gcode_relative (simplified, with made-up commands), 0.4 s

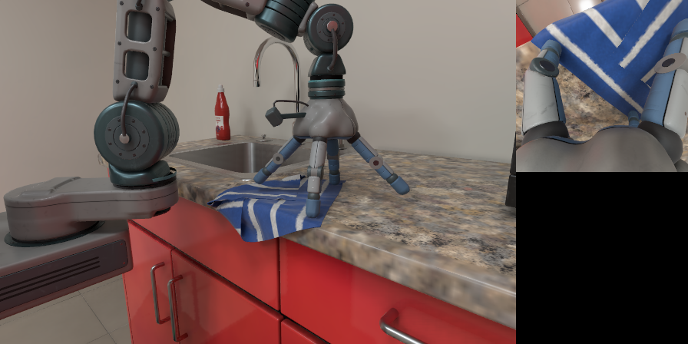R 413 -328 926, 0 -1 -100, 91 42 0, 160, tips 0 -94 157, 124 0 138, 0 95 157, -124 0 139. Camera -50 -664 1096, 65 72 -23, 74 -68 -3

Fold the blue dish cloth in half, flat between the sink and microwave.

G91 G1 X-5.4 Y-3.0 Z-0.7 A-0.1 B0.0 C15.8 S154.1
M100 (middle) 0.0 -1.5 0.4
